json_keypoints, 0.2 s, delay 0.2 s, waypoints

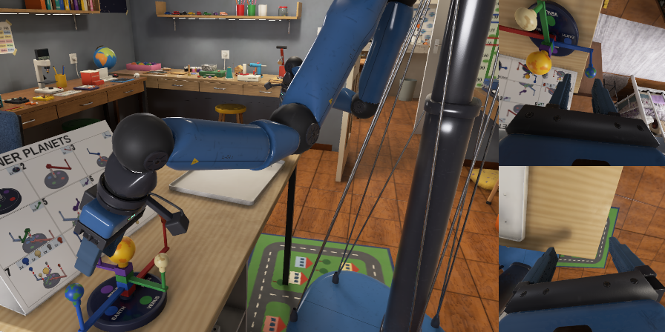R 476 -298 139, 16 -3 -99, 56 -82 12, 94. L 323 771 188, 46 9 -88, -19 98 -1, 40. Base. Camera -106 1075 535, 44 -81 -38, -88 -48 2
{"right": {"points": [456.5, -293.9, 257.7, 444.2, -251.1, 132.5, 508.2, -344.4, 146.2]}, "left": {"points": [267.5, 761.0, 293.7, 317.2, 800.7, 187.7, 328.7, 742.2, 188.0]}, "base": [0.0, 0.0, 0.000]}

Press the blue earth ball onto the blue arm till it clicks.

{"right": {"points": [456.2, -294.5, 257.6, 444.0, -251.5, 132.5, 508.0, -344.8, 146.1]}, "left": {"points": [251.9, 738.1, 325.1, 301.6, 777.8, 219.1, 313.0, 719.3, 219.3]}, "base": [0.1, -0.3, -0.001]}
